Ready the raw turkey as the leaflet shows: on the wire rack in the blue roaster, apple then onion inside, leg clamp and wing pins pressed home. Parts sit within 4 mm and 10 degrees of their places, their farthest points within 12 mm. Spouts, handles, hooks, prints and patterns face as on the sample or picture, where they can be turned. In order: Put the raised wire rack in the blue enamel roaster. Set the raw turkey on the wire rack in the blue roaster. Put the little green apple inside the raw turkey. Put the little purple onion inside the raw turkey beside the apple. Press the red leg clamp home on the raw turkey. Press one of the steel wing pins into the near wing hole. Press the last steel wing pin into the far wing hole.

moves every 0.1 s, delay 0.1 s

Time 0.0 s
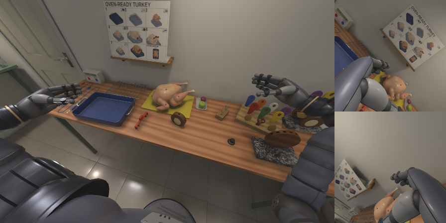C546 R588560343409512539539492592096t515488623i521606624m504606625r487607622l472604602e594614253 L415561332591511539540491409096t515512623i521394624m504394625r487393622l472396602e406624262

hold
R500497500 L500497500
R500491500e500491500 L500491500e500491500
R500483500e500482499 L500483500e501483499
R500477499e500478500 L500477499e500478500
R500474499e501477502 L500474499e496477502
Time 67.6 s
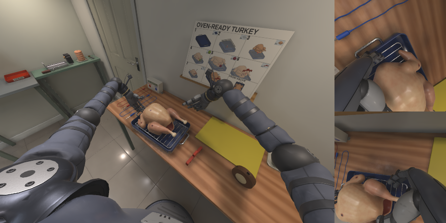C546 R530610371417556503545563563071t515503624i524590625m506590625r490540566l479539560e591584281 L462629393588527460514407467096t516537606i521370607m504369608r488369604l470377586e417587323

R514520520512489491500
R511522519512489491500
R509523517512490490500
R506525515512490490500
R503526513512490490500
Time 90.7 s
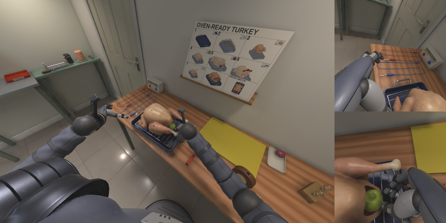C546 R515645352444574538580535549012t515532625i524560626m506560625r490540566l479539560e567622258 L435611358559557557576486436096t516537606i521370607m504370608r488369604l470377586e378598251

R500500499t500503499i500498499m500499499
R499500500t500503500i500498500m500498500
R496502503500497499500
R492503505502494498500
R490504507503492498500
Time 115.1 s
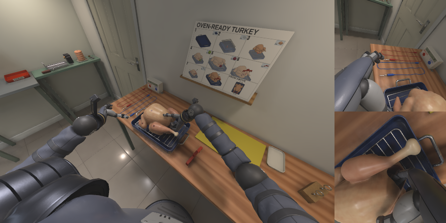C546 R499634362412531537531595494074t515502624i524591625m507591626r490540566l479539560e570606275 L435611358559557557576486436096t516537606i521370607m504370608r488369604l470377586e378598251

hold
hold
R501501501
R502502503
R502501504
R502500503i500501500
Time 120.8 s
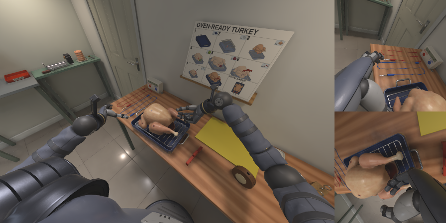C546 R516607352405523520526595518027t515525624i524567626m507567626r490540566l479539560e591600271 L435611358559557557576486436096t516537606i521370607m504370608r488369604l470377586e378598251

R510499495512486498500t500501500i500501500m500500499r499500500l500499500
R511500495512486498500i500502500m500502500r500500501
R512502494512486498500l500500501
R513504494512487498500
R513504493512487499500
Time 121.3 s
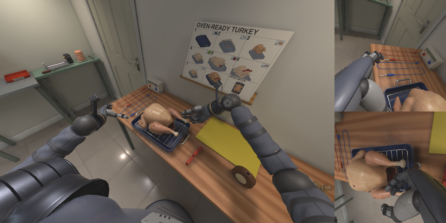C546 R523608349403525499522586545026t515526624i523568625m507568625r490540566l479539560e596600267 L435611358559557557576486436096t516537606i521370607m504370608r488369604l470377586e378598251

R513504493512487499500
R514505492513487498500
R515508492513487498500
R514508492512487498500
R514508492513487498500
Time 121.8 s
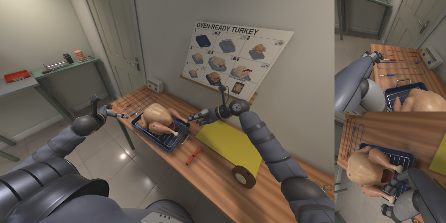C546 R530611344406530482510572569026t515526624i523568625m507568625r490540566l479539560e600602262 L435611358559557557576486436096t516537606i521370607m504370608r488369604l470377586e378598251

R514509491513487498500
R514510491513487498500
R515510491514487497500
R514511490514488497500
R513512490513488498500
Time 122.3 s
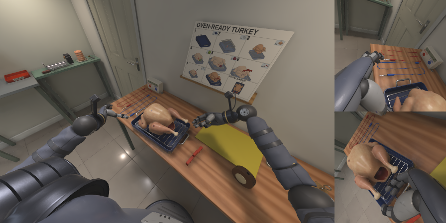C546 R539618338414541469494552585026t515526624i523568625m507568625r490540566l479539560e603604256 L435611358559557557576486436096t516537606i521370607m504370608r488369604l470377586e378598251

R512512491513488498500
R512512491513488497500
R511511491514488496500
R511512491514489496500
R509512491514489497500
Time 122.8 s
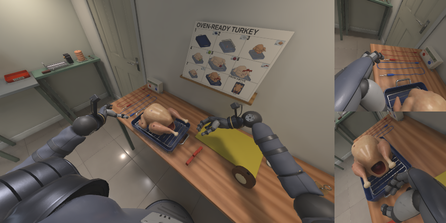C546 R546625333425555463476529593026t515526624i523568625m507568625r490540566l479539560e605606251 L435611358559557557576486436096t516537606i521370607m504370608r488369604l470377586e378598251

R508512491514488497500
R507512491514489496500
R506512492514489495500
R504511493514489495500
R503511493513489495500
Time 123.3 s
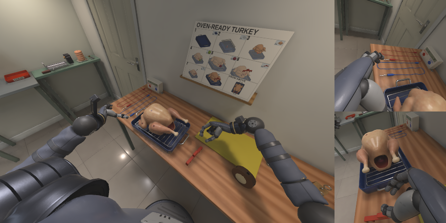C546 R550632328438570465457507590026t515526624i523568625m507568625r490540566l479539560e606608247 L435611358559557557576486436096t516537606i521370607m504370608r488369604l470377586e378598251

R502511493513489495500
R501511493514490494500
R499510494514490494500e504501493
R497510494513489494500
R494513494513490494500
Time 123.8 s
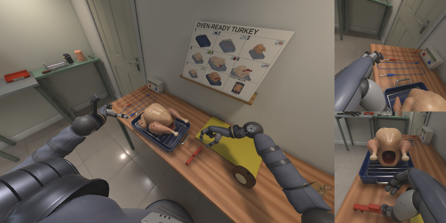C546 R550638325453585474439491579026t515526624i523568625m507568625r490540566l479539560e606609244 L435610358559557557576486436096t516537606i521370607m504370608r488369604l470377586e378597251

R491517493512491494500
R489521493507495496500
R489521494
R494514497
R499505499500500500500
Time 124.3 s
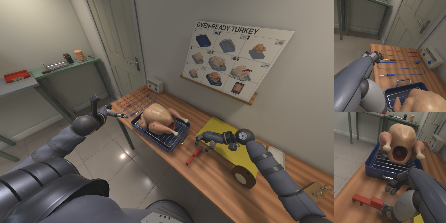C546 R546648322461590481432486572026t515526624i523568625m507568625r490540566l479539560e604613240 L435610358559557557576486436096t516537606i521370607m504370608r488369604l470377586e378597251

R500500500
hold
R499501500
R496510498
R492518496500499500500
R492519496
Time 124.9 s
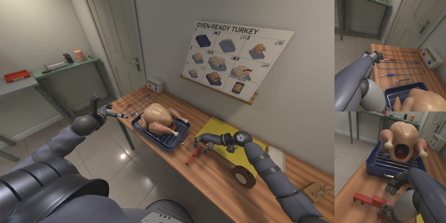C546 R544652322461590480432486572026t515526624i523568625m507568625r490540566l479539560e602614240 L435610358559557557576486436096t516537606i521370607m504370608r488369604l470377586e378597251

R493516497
R493514497
R494512497
R497507498
hold
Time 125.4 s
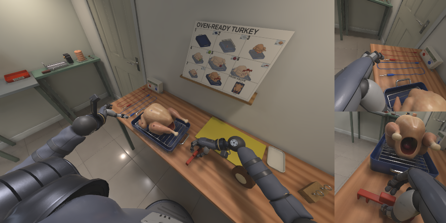C546 R541659320461590480432486572026t515526624i523568625m507568625r490540566l479539560e600617239 L435610358559557557576486436096t516537606i521370607m504370608r488369604l470377586e378597251

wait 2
Rt500505500i500496500m500495500
hold
Rt500505500
Rt500504500i500496500m500495500
Rt500504500m500495500
